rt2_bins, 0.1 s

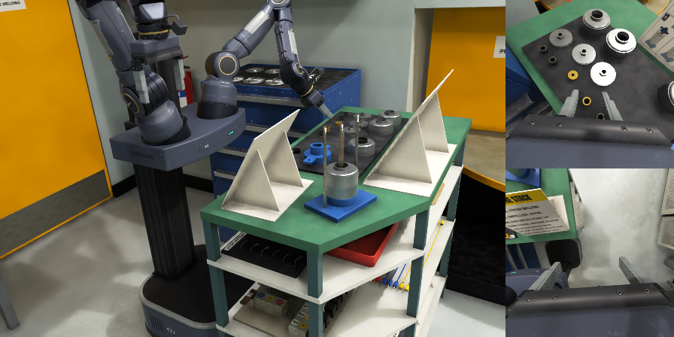R 344 -400 1217, 0 0 -100, 0 -100 0, 110. L 412 382 934, 44 45 -78, 72 -70 0, 42. Base. Camera 1067 -1106 1453, -52 75 -42, 84 54 -7

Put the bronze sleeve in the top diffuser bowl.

0 128 128 128 128 128 128 0 127 129 127 128 128 128 157 128 128 128
